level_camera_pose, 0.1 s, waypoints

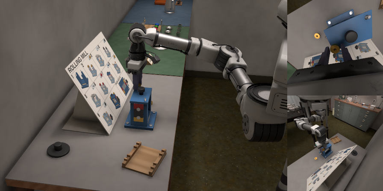R -19 641 1234, 0 100 1, -30 1 -95, 36. Base. Camera 788, 1 49 87, 100 -1 0
R495660559500600501470501405036 B500500500

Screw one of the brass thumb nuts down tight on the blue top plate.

R495660559500600500427500431000
